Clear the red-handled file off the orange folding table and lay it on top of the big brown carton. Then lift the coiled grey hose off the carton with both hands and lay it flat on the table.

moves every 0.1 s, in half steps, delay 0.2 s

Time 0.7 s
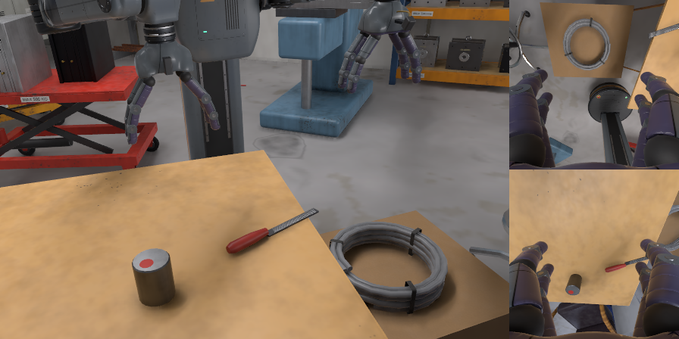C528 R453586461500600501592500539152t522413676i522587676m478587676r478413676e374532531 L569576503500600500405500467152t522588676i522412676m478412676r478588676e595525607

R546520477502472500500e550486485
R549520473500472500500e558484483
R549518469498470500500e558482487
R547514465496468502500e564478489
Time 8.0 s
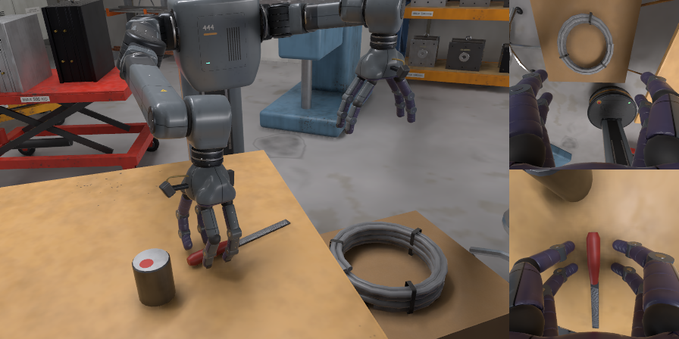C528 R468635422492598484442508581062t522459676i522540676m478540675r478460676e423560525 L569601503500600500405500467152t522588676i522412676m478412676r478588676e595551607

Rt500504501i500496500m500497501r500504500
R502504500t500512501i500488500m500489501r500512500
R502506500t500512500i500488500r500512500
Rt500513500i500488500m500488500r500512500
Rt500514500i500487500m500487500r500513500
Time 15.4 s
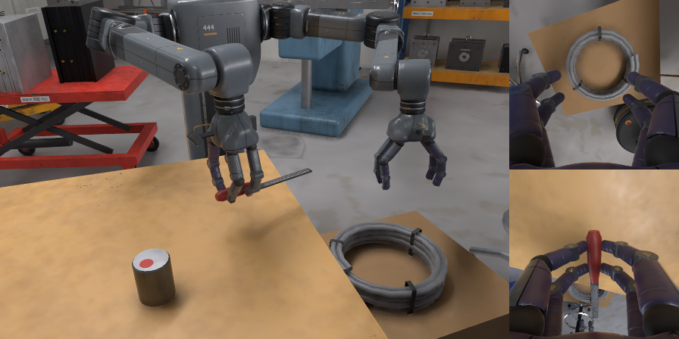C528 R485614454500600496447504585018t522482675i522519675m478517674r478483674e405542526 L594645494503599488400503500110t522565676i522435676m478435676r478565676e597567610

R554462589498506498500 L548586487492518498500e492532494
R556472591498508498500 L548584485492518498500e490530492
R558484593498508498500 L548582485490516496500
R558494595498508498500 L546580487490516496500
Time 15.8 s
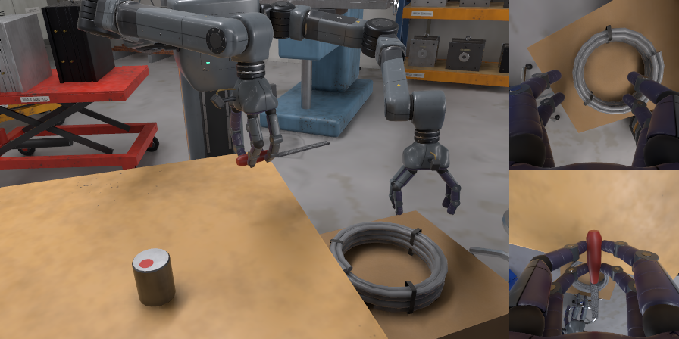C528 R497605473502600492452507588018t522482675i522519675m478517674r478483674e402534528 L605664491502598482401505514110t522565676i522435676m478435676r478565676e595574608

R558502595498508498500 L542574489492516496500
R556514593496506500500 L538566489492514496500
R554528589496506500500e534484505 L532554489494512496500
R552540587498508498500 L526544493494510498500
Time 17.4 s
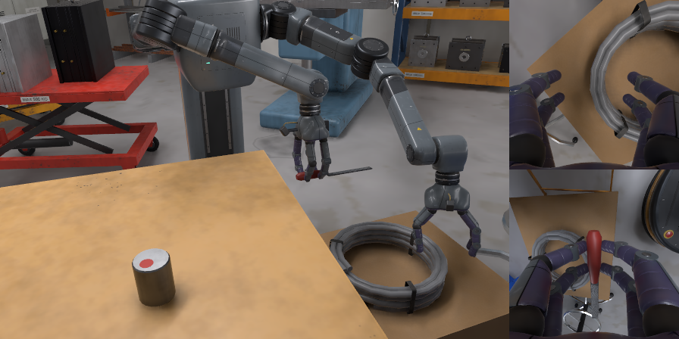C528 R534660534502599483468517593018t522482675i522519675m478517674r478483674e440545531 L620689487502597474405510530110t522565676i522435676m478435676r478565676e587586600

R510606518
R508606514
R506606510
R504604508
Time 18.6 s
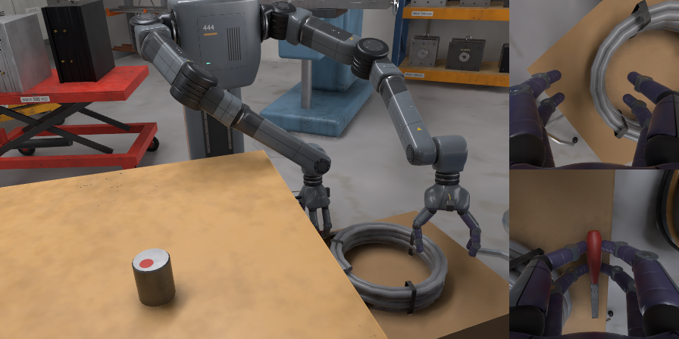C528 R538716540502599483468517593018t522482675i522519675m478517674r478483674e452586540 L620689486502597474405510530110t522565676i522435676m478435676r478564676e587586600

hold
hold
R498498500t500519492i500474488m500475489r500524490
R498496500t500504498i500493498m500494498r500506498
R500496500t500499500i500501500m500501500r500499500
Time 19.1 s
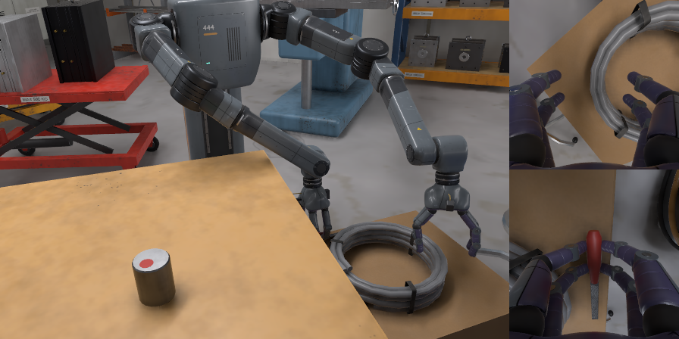C528 R538716539503598483468517593018t522482675i522519675m478517674r478483674e452587540 L620689487502597474405510530110t522565676i522435676m478435676r478564676e587586600

R500492500t500498500i500502500m500502500r500498500
R500472500t500497500i500503500m500503500r500497500
R500448500500498500500t500495500i500505500m500505500r500495500
R500426500498492502500t500485500i500514500m500515500r500485500
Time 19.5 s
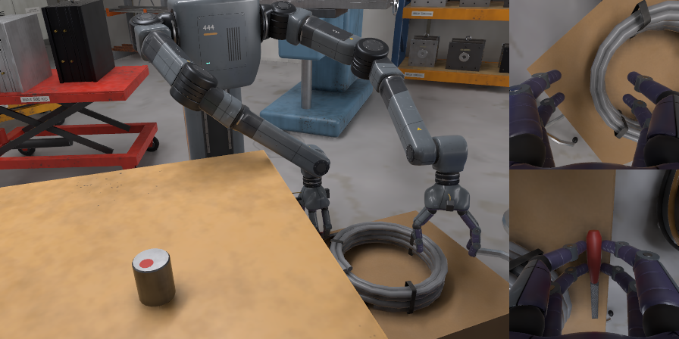C528 R537714540503598483468517593023t522480675i522522676m478520675r478480675e451585539 L620689486502597474405510531110t522565676i522435676m478435676r478565676e587586600

R500412500498486504500t500479501i500521501m500522501r500478501
R502414498496476506500t500474500i500526500m500528501r500472501
R502426492494468508500t500473500i500528500m500529501r500471501
R510442482494464508500t500477500i500524500m500524500r500476500
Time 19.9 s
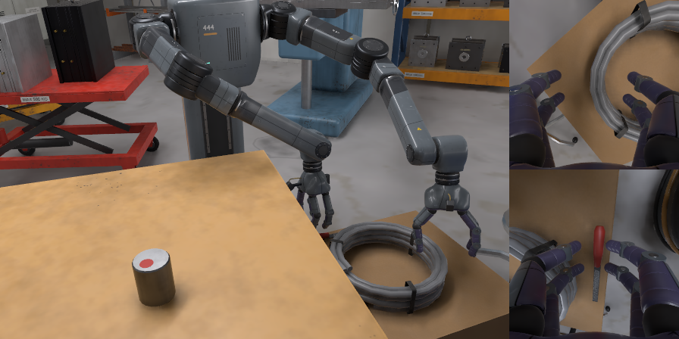C528 R538695539503598481457519588063t522458676i522541676m478540676r478460676e448572534 L620689487502597474405510531110t522565676i522435676m478435676r478564676e587586600

R515456468494464510500
R519474456494466510500
R523488450494466508500m500503500
R523498448492464508500
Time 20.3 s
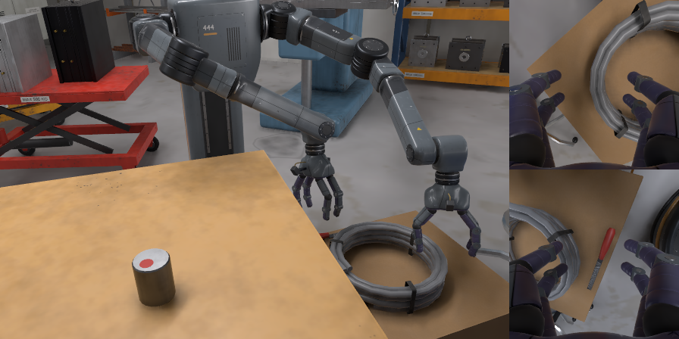C528 R541685532503597476433519572109t522436676i522564676m478563676r478437676e449567534 L620689487502597474405510531110t522565676i522435676m478435676r478565676e587586600

R523502446492466506500
R523504448494468506500
R523504450494470506500
R521504454494474504500
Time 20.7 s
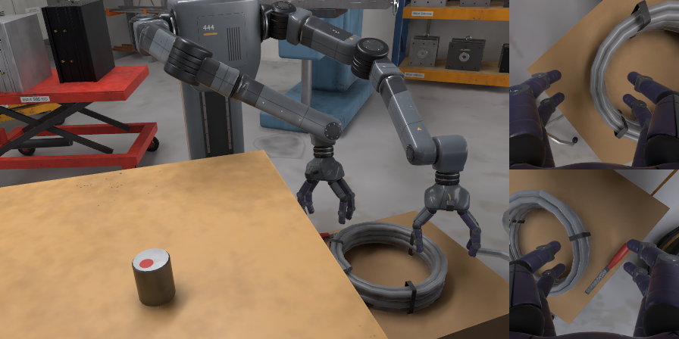C528 R545685522503596473417518553110t522436676i522564676m478564676r478436676e452569536 L620689487502597474405510530110t522565676i522435676m478435676r478564676e587586600

R517506458494478502500
R513512468496484502500
R508514478496490502500
R506508490498494500500
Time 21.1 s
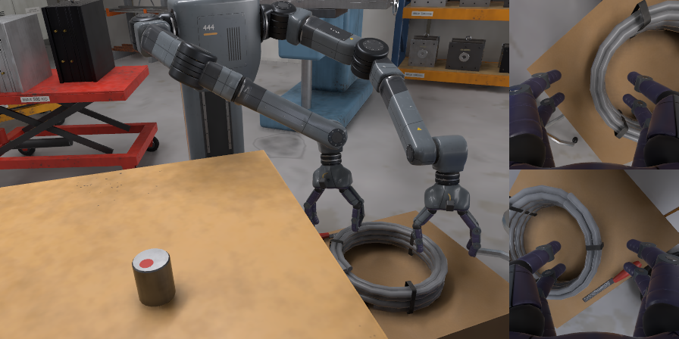C528 R550687512505595470408516536110t522435676i522564676m478564676r478436676e454573537 L620689487502597474405510530110t522565676i522435676m478435676r478564676e587586600

hold
hold
hold
R498522500t500506500i500497500m500496500r500504500 L498520500498502500500t500495500i500504500m500504500r500497500
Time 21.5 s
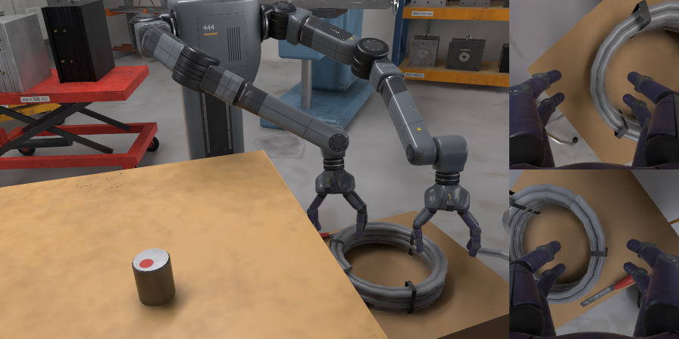C528 R551688510506595470407516532110t522435676i522564676m478564676r478436676e455574538 L620689487502597474405510530110t522565676i522435676m478435676r478565676e587586600

R496546502t500514500i500489500m500489500r500512500 L496544500t500487500i500511500m500511500r500489500
R498560502m500489500r500512500 L496558500i500512500m500512500r500489500
R500562500i500489500m500488500r500512500e508550518 L498560498500502498500i500512500m500512500r500489500
R500558502i500489500m500488500r500511500e508550520 L500554500t500497500i500512500m500512500r500488500
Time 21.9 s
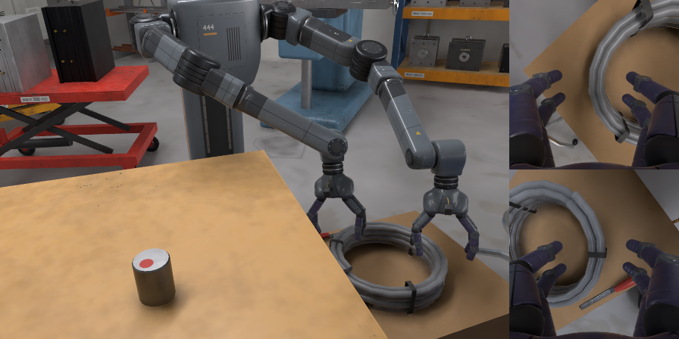C528 R550695510506595470407516532095t522444676i522559676m478558676r478442676e456579540 L619695486502596473406510531096t522557676i522441676m478441676r478559676e583591598

R498550500t500502500i500495500m500495500r500505500 L500546500t500498500i500505500m500505500r500495500
R500536500t500504500i500495500m500495500r500505500 L502534500t500496500i500505500m500505500r500495500
R500526502i500496500m500497500 L500526500t500496500i500503500m500503500r500497500
R500514500t500505500 L500512500t500495500
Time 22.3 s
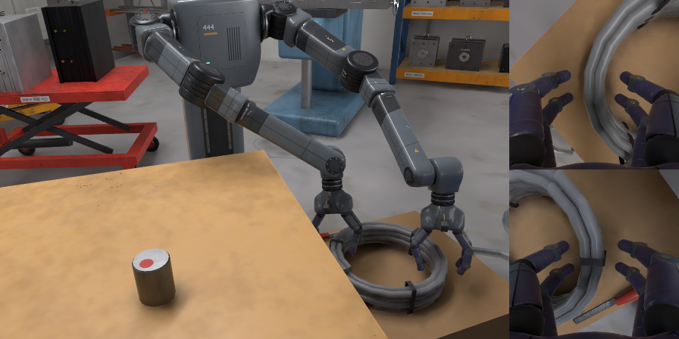C528 R550707510506595470407516532079t522450676i522548676m478547676r478453676e458588545 L619707486502596474406510532080t522551676i522453676m478453676r478548676e574597591

Rt500506499i500491499m500491499r500509499 Lt500499500
Rt500502500i500499500m500499500r500501500 Lt500494500i500509499m500509499r500491499
Rr500499500 Lt500498500i500501500m500501500r500499500
Rt500504500i500496500m500497500r500503500 Lt500494499i500508499m500508499r500492499
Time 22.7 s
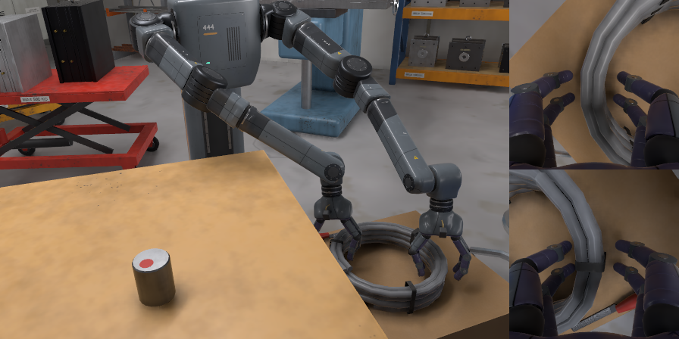C528 R550710510506595470407516532067t522456676i522542676m478542676r478458675e458590545 L619710487502596474406511532073t522547676i522455676m478455676r478545676e572598590

Rt500512500i500488500m500488500r500512500 Lt500494500i500505500m500505500r500495500
Rr500512500 Lt500488500i500512500m500512500r500488500
Rt500512500i500488500m500488500r500512500 Lt500489500i500511500m500511500r500489500
Rt500512500i500488500m500488500r500512500 Lt500488500i500511500m500511500r500488500
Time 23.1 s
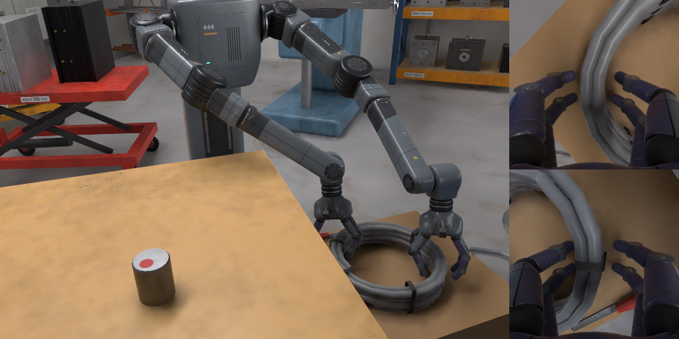C528 R550710510506595470407516532054t522463676i522536676m478537676r478464676e458590545 L619710486502596474406511532058t522540676i522463675m478463675r478538676e572598590

Rt500512500i500488500m500488500r500511500 Lt500488500i500512500m500512500r500488500
Rt500512500i500487500m500488500r500511500 Lt500489500i500511500m500511500r500489500
Rt500505498i500493497m500491497r500506498 Lt500489500i500499500m500510500r500501500
Rt500516493i500480491m500474489r500521491 Lt500493497i500515494m500511495r500484494
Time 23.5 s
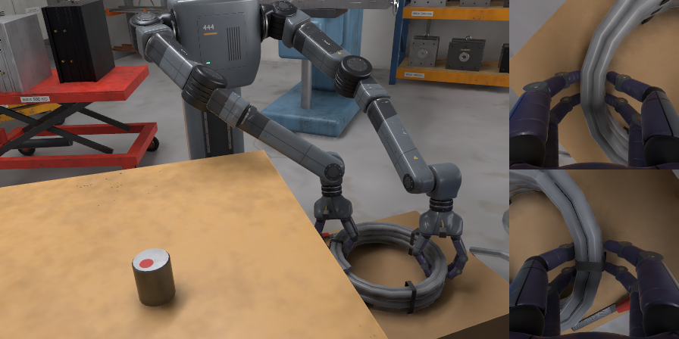C528 R551710510506595470407516532029t522475677i522523676m478527677r478476676e458590545 L619709486502596474406511532032t522525676i522473676m478476676r478527676e572598590

R498502500t500527486i500466481m500460479r500535481 Lt500484491i500532485m500525487r500468485
Rt500530485i500463480m500457477r500539479 Lt500476486i500544477m500537478r500456477
Ri500465481m500458478 Lt500479489i500539481m500532483r500461481
L500498500t500477489i500542479m500535481r500458479
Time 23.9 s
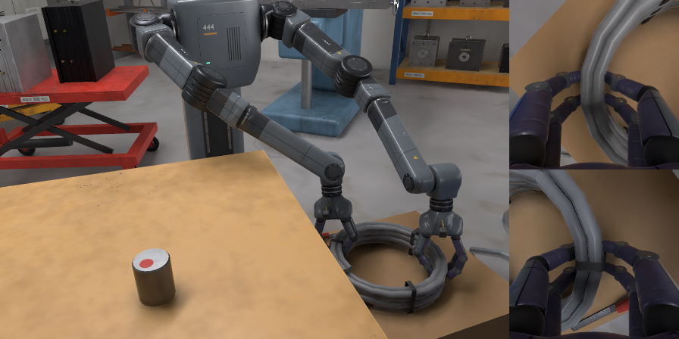C528 R550710510506595470407516532025t522476675i522519674m478524676r478478675e458590545 L619710486502596474406511532025t522519674i522475675m478482674r478525675e572598590

Lt500478489
Rt500529487
hold
hold
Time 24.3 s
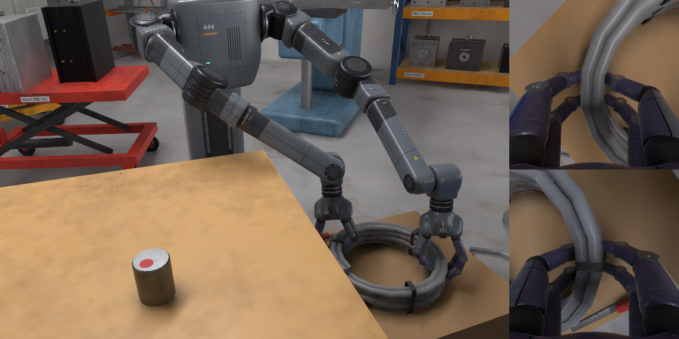C528 R550710510506595470407516532024t522476675i522519674m478524676r478478675e459590546 L619710486502596474406511532025t522519674i522475675m478482674r478525675e571598590

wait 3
L500496500
hold
hold
R496474500 L498472498
R494448500 L496446496e561462537
R494416496 L496414498e569446543
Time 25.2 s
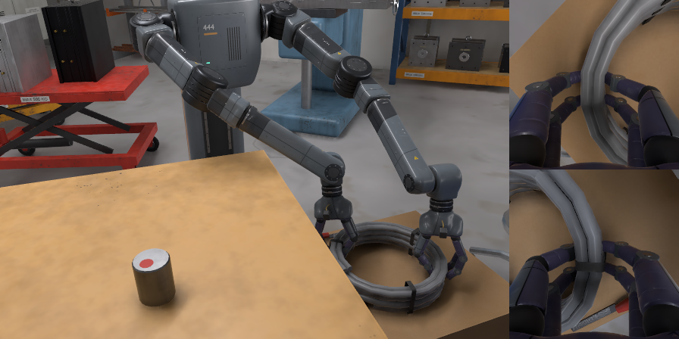C528 R550709511505595470407515532024t522476675i522519674m478524676r478478675e458589544 L618709486502597474406510532025t522519674i522476675m478482674r478525675e574597592

R490398498 L492394500e563442545
R488382496 L490382498498500500500e555442541
R488382498i500466482 L490384498e545448535
R490386498 L492384496e533452529
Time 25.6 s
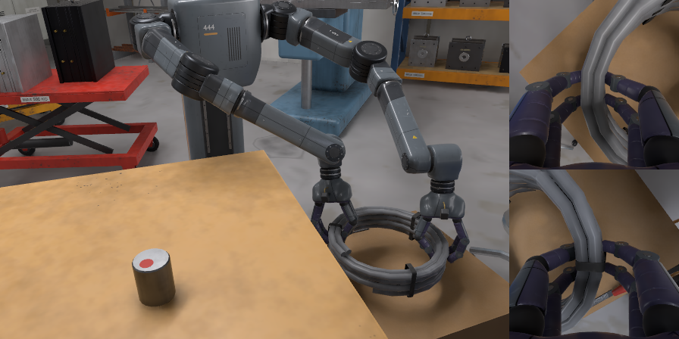C528 R548689510506595470407516532024t522476675i522519674m478524676r478478675e451574536 L617689486502596474406511531025t522519674i522476675m478482674r478525675e588585601

R490388498 L492386496e526456523
R488388496 L490384496e522456518
R488388498 L490386498e520456518
R488388498 L490384496e514460514
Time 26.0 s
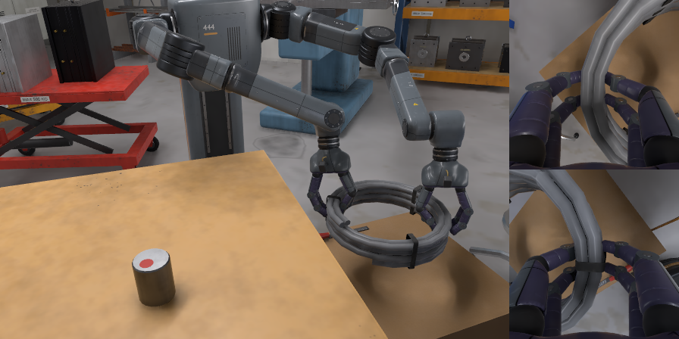C528 R546665509506595470407516532024t522476675i522519674m478524676r478478675e445560532 L614665485502596474406510531025t522519674i522476675m478482674r478525675e594576607

R488388498 L490384498e512460512
R486388496 L488384496e508462506
R480392496 L484388498e506462506
R472392491498498498500 L474388493498500498500
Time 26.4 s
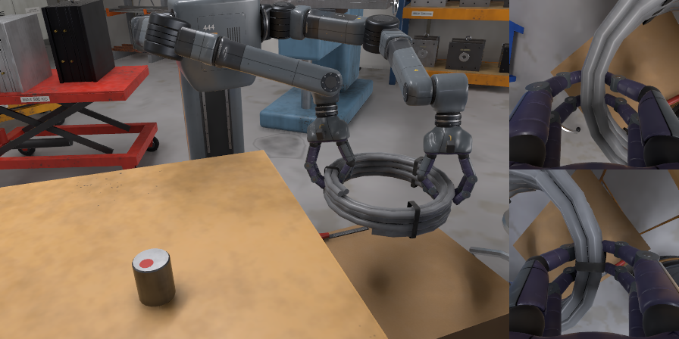C528 R543642508505595470407515532024t522476675i522519674m478524676r478478675e438548530 L612642484502596474406510531025t522519674i522476675m478482674r478525675e597567609

R458400489t500529486i500467483m500458478 L460396491
R442408483 L446404487500500498500
R428422481500498500500 L432418483500498498500
R416438476e414468494 L418436478e484474478
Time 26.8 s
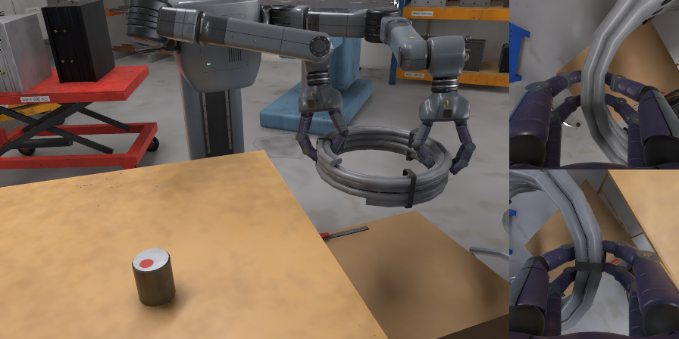C528 R535621505506595470406516531024t522476675i522519674m478524676r478478675e426538529 L603621482502596474405510530025t522519674i522476675m478482674r478525675e596560608

R407454474e406476498 L410452476e485478472
R401470472498498498500e400486502 L405466474498500498500e481486470
R399484472e396496506 L400480476498498498500e479492466
R399490472500498500500e402502510 L401488474e477494462
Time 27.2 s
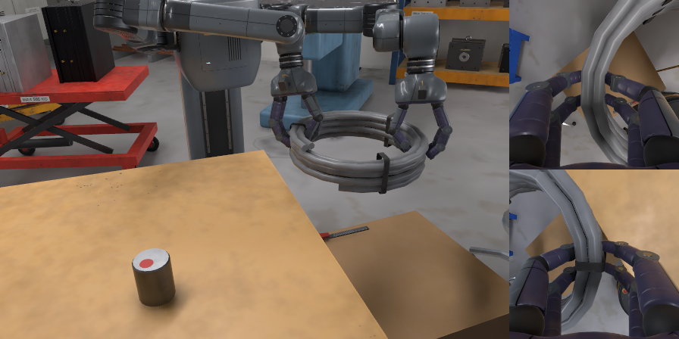C528 R515611499507595470406516529024t522476675i522519674m478524676r478478675e406533528 L584611477503596474405510529025t522519674i522476675m478482674r478525675e593556602

R399494474500498500500e404508514 L401492474500500500500e471496459
R399494472e404510520 L402492476500498500500e467496459
R397494472498498500500e405512526 L400492476i499540480e467494457
R397494474e407514530 L400492476498500498500e461494457
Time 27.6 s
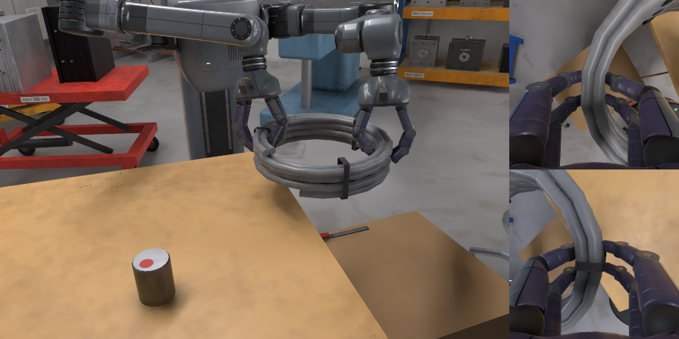C528 R492611492507595470405516528024t522476675i522519674m478524676r478478675e384535531 L562611471503597474404510527025t522520674i522476675m478482674r478525675e586555594

R399494474500498500500e411518534 L400492476498498498500e457494457
R399494472e415520538 L403494474e453496455
R399494472498498500500e419522542 L403492474e449496455
R399494474498498500500e423524546 L403492474e445496457
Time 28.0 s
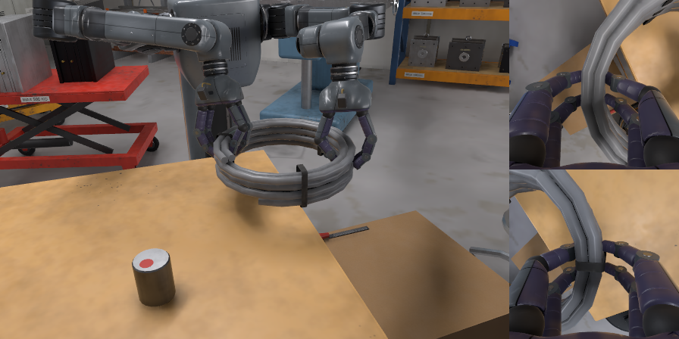C528 R470611486507595470405516527024t522476675i522519674m478524676r478478675e364539539 L539611466504597474404510526025t522520674i522476675m478482674r478525675e576555584

R399496474e429526549 L403496474498498498500e439496457
R401500474500498500500e435528549 L405498474e437498459
R404502476i500467484e441528549 L408500476e437500463
R416506478e451526543 L420506478e441502471
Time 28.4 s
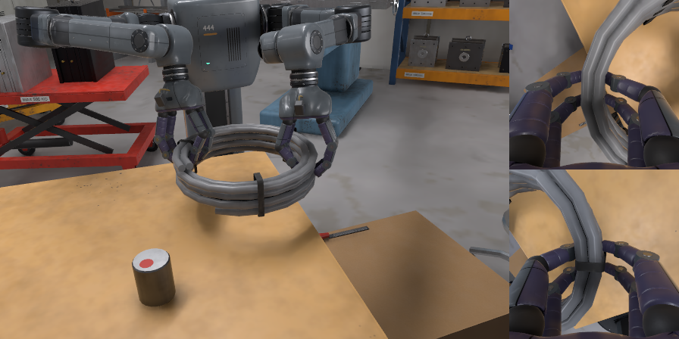C528 R447612479508595471405516526024t522476675i522519674m478524676r478478675e349545549 L517612460504597474404511525025t522520674i522476675m478482674r478525675e563554574

R430510483e461524537 L434510483e448506475
R448516487498498500500e471518527 L452514487e458508483
R464516491 L468516489498500500500e472506489
R482506498 L484508496
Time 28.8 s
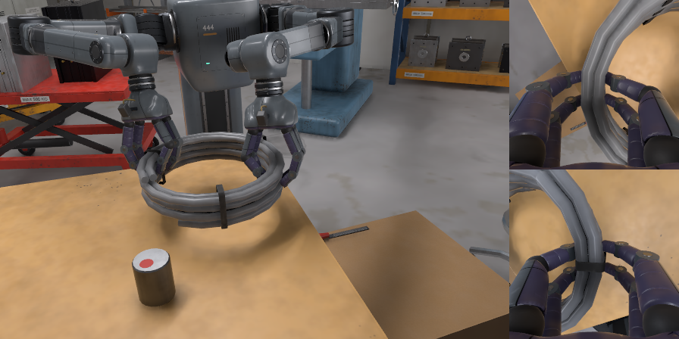C528 R430617474508595471404516525024t522476675i522519675m478524676r478478675e340550557 L501617455504597475404510524025t522520674i522476675m478482674r478525675e551556568

hold
R502492504
L506492500
R500496502 L504496500
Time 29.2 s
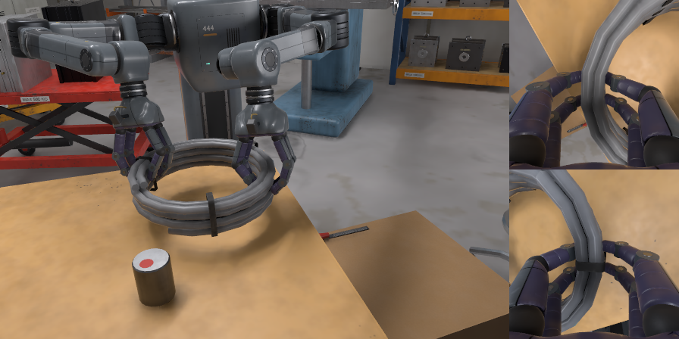C528 R429618474508595471404515525024t522476675i522519675m478524676r478478675e339551558 L499618455504597474404510524025t522520674i522476675m478482674r478525675e549557567

R500512502 L504512500
R502530502 L504530500
R502538502 L506538500
R500536502 L504536500
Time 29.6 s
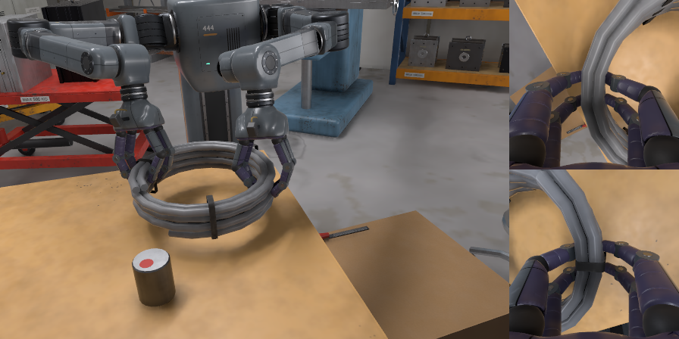C528 R429623474508595471404515525024t522476675i522519675m478524676r478478675e339552557 L499622455504597474404510524025t522520674i522476675m478482674r478525675e549559567

R500526504 L504526500
R502514504 L504514500498500498500
R502504504t500529486i500468485m500458477 L506502502
L506498502
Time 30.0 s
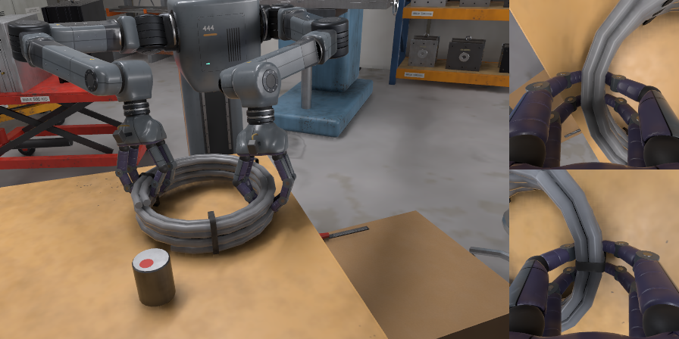C528 R429630474508595471404515525024t522476675i522519674m478524676r478478675e340554557 L499630455504596474404510524025t522520674i522476675m478482674r478525675e549562567

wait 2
R500502502t500515494i500483494m500477491r500521492 L504500500t501488495i499522492m499519492r499477492
R502500502t499500500i500499500m500499500r500501500 Lt500501500i500501500m500501500r500499500
R502498502t500499500i500501500m500501500r500499500 L504498500t500501500i500499500m500499500r500501500
R502496500t500498500i500502500m500502500r500498500 L504494498t500502500i500497500m500497500r500502500
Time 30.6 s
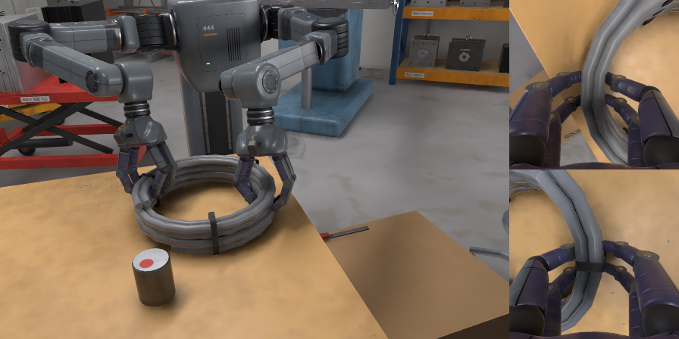C528 R429630474508595470404516525027t522475675i522521675m478526676r478476675e340554557 L499630455504596474404511524028t522522674i522475675m478481675r478527676e549563567

R502492500t500497500i500503500m500503500r500497500 L504492500t500502500i500497500m500496500r500502500
R500484500t500492500i500511500m500507500r500491500 L502484500t500508500i500492500m500488500r500506500
R500468502t500483500i500522500m500517499r500482500e498490504 L502468500t500519500i500484500m500480501r500516499e500480500
R502450502t500477500i500527500m500523499r500476500e498488504 L500448500t500529500i500477500m500473501r500526499e500470500
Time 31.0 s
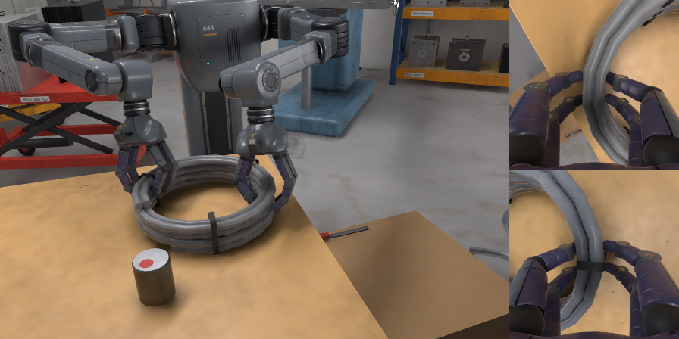C528 R429628474508595470404516525035t522471676i522524675m478529676r478473676e339554557 L499628455504596474404511524035t522526675i522472676m478477675r478531676e549562567

R502426500t500474500i500528500m500526500r500473500e498484504 L500426500t500529501i500473500m500471501r500528500e498466502
R500408500t500477500i500524500m500524500r500475500 L500408500t500524501i500475500m500473500r500523500e494464500
R500398500t500486500 L500398500t500513501m500482500r500512500e490460500
R500400502i500509500m500508500 L500400502r500505500e486454500
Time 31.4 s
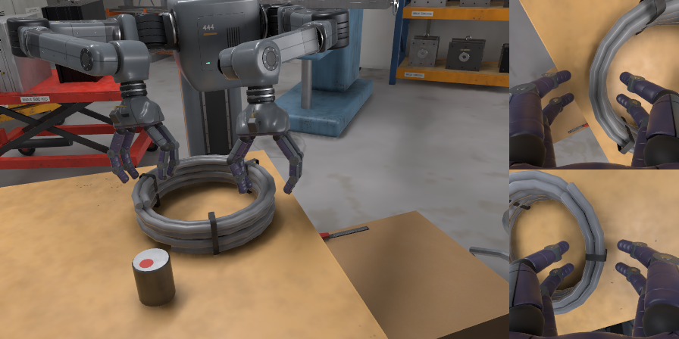C528 R429612474508595470404516524095t522442676i522556676m478557676r478444676e339550558 L500612455504596473404511524096t522559676i522444676m478445676r478559676e549555568

R502410500r500497500 L500408502
R502422500 L500420500
R500436500 L498436500
R500450500 L500452500
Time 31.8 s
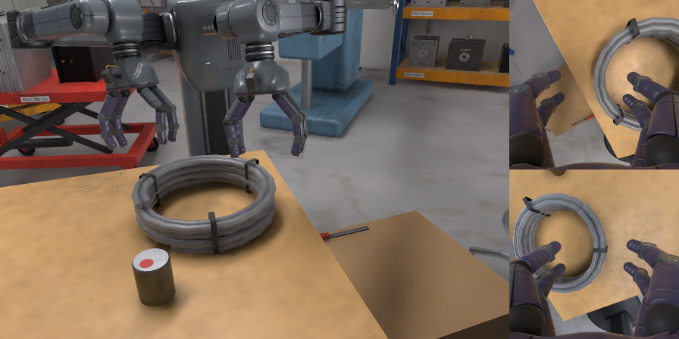C528 R429592474508595470404516524110t522436676i522564676m478565676r478435676e340546558 L500592455504596473404511524110t522564676i522436676m478436676r478564676e546546568

R500474498 L500472500
R502492500 L500492500
R502500500
hold
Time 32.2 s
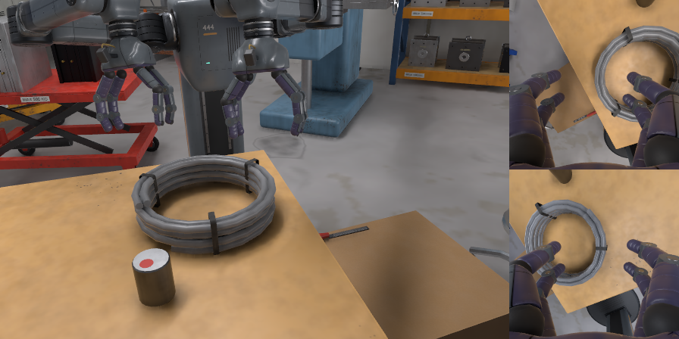C528 R429585474508595470404516525110t522436676i522564676m478565676r478435676e341544557 L500585455504596474404511524110t522564676i522436676m478436676r478564676e544543568

hold
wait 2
L500502500
hold
hold
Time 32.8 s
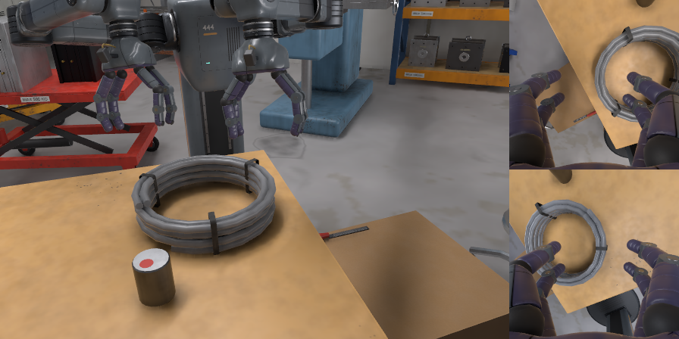C528 R429585474508595470404516525110t522436676i522564676m478565676r478435676e341544557 L500585455504596474404511524110t522564676i522436676m478436676r478564676e544543568

hold
hold
hold
hold
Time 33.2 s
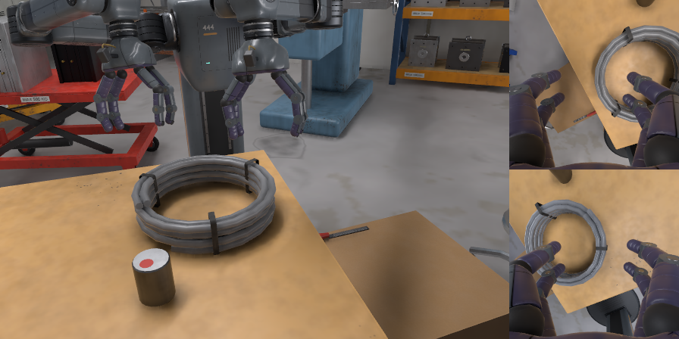C528 R429585474508595470404516525110t522436676i522564676m478565676r478435676e341544557 L500585455504596474404511524110t522564676i522436676m478436676r478564676e544543568

hold
hold
hold
hold
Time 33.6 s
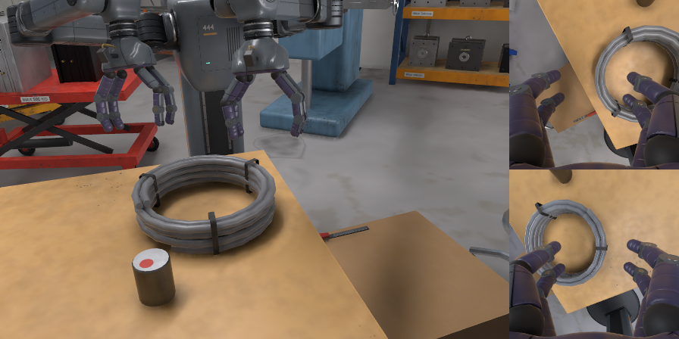C528 R429585474508595470404516525110t522436676i522564676m478565676r478435676e341544557 L500585455504596474404511524110t522564676i522436676m478436676r478564676e544543568

hold
hold
hold
hold
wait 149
done
